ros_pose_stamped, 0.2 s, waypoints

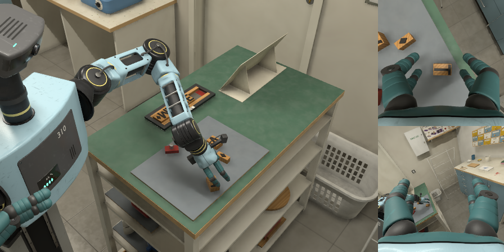R 368 -275 550, 66 74 -10, 68 -65 -34, 112, tips 19 -66 131, 19 66 131, -19 66 131, -19 -66 131. L 418 354 79, 36 30 -88, 63 -78 0, 80, tips 18 48 131, 19 -48 131, -19 -49 131, -19 48 131. Base. Camera 659 -486 1032, -28 70 -66, 93 37 0
right_pose: {position: {x: 0.3684, y: -0.2748, z: 0.5503}, orientation: {x: -0.719, y: -0.182, z: -0.554, w: 0.377}}
right_gripper: {position: 0.1117}
right_thumb: {thumb_x: 0.0186, thumb_y: -0.0658, thumb_z: 0.1312}
right_index: {index_x: 0.0186, index_y: 0.0657, index_z: 0.1312}
right_middle: {middle_x: -0.0186, middle_y: 0.0657, middle_z: 0.1312}
right_ring: {ring_x: -0.0186, ring_y: -0.0657, ring_z: 0.1312}
left_pose: {position: {x: 0.4182, y: 0.3535, z: 0.0787}, orientation: {x: -0.915, y: -0.322, z: -0.227, w: 0.082}}
left_gripper: {position: 0.0799}
left_thumb: {thumb_x: 0.0181, thumb_y: 0.0481, thumb_z: 0.1309}
left_index: {index_x: 0.0186, index_y: -0.0480, index_z: 0.1309}
left_middle: {middle_x: -0.0186, middle_y: -0.0486, middle_z: 0.1311}
left_ring: {ring_x: -0.0186, ring_y: 0.0477, ring_z: 0.1310}
base: {forward: 0.0000, left: 0.0000, turn_left: 0.000}

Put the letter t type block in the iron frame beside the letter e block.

right_pose: {position: {x: 0.3680, y: -0.2746, z: 0.5504}, orientation: {x: -0.719, y: -0.183, z: -0.555, w: 0.378}}
left_pose: {position: {x: 0.4198, y: 0.3500, z: 0.0753}, orientation: {x: -0.916, y: -0.321, z: -0.229, w: 0.079}}
left_gripper: {position: 0.0802}
left_thumb: {thumb_x: 0.0182, thumb_y: 0.0482, thumb_z: 0.1309}
left_index: {index_x: 0.0186, index_y: -0.0483, index_z: 0.1309}
left_middle: {middle_x: -0.0186, middle_y: -0.0485, middle_z: 0.1312}
left_ring: {ring_x: -0.0186, ring_y: 0.0483, ring_z: 0.1309}
